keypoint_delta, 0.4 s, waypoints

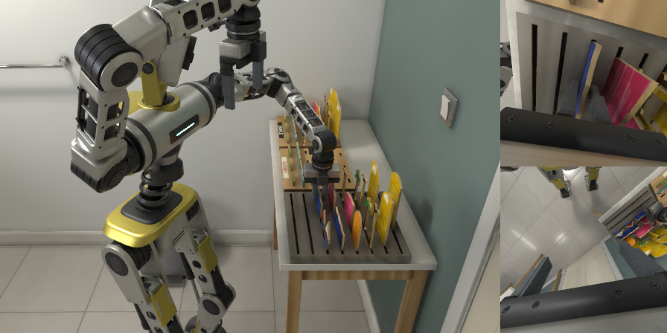R -16 369 874, 0 100 0, 48 0 88, 110. L 219 867 1170, 0 100 0, 100 0 0, 19. Base. Camera 927, -1 54 84, 100 1 0

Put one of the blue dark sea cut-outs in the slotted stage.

R500500500 L499504500483499500520499500 B500500500
